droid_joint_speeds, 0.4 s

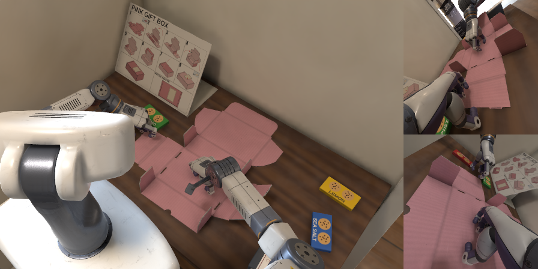R joints 51 6 -85 76 54 -44 -4, 466 156 759, 1 0 -100, 27 96 0, 30, tips 14 16 107, 16 78 108, 6 44 74, -10 40 66, -21 39 59. L joints 3 57 -12 77 108 -62 -84, 458 424 778, 9 -15 -98, -49 85 -18, 31, tips 16 -16 107, 16 -79 108, 6 -44 74, -10 -40 66, -21 -39 60. Torso joints 724. Base. Camera -14 -301 1866, 45 42 -79, 67 -74 -1

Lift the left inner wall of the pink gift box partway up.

[0.00, 0.00, 0.00, 0.00, 0.00, 0.00, 0.00, 0.71, 0.000, 0.000, 0.000, 0.000, 0.000, 0.000, 0.000, 0.000, 0.000, 0.000, 0.000, 0.000, 0.000, 0.000, 0.000, 0.03, -0.08, -0.04, -0.10, -0.04, 0.01, -0.08, 0.68, 0.000, 0.000, 0.000, 0.000, 0.000, 0.000, 0.000, 0.000, 0.000, 0.000, 0.000, 0.000, 0.000, 0.000, 0.000, 0.000, 0.000, 0.000, 0.000]
